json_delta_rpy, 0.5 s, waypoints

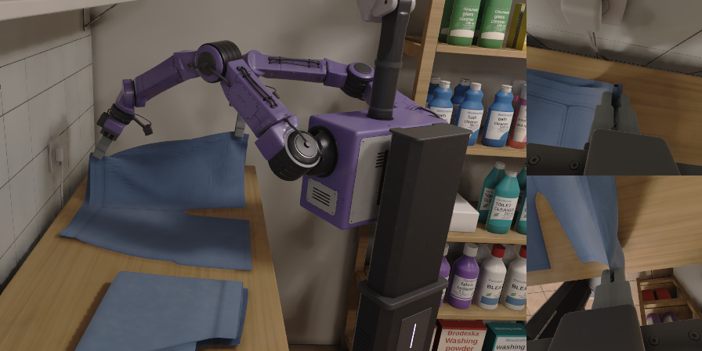R 490 130 1073, -1 15 -99, 86 -51 -9, 2. L 620 525 1012, 25 41 -88, 86 -51 1, 8. Base. Camera -808 970 1492, 76 -55 -34, -56 -82 8

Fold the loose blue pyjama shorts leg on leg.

{"right": {"position": {"x": -61.9, "y": 36.4, "z": 38.3}, "rotation": {"roll": 3.0, "pitch": 1.5, "yaw": 0.0}, "grip": 0.00}, "left": {"position": {"x": -47.9, "y": 23.0, "z": 19.9}, "rotation": {"roll": 3.9, "pitch": -1.9, "yaw": -0.2}, "grip": 0.06}, "base": {"forward": -0.1, "left": 0.0, "turn_left": 0.0}}
